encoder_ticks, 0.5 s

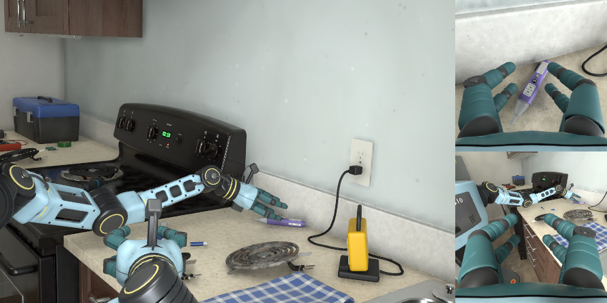R joints 56 27 -26 85 132 -90 38, 456 -57 218, -37 93 -7, 93 37 -4, 37, tips 19 -27 131, 19 26 131, -19 26 131, -19 -26 131. L joints 41 54 12 46 -126 42 -118, 595 755 49, 84 37 -41, 40 -92 0, 44, tips 19 30 131, 19 -30 131, -19 -30 131, -19 30 131. Torso joints 618. Camera 688 -821 514, -15 97 -19, 99 16 4
2684,2360,1757,3009,3546,1024,2478,37,19,-27,131,19,26,131,-19,26,131,-19,-26,131,2519,2659,2188,2566,610,2527,708,44,19,30,131,19,-30,131,-19,-30,131,-19,30,131,618

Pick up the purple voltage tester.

2683,2360,1757,3010,3546,1024,2478,37,19,-27,131,19,26,132,-19,26,132,-19,-26,132,2512,2653,2188,2546,645,2522,660,44,19,30,130,19,-30,131,-19,-30,131,-19,30,131,618
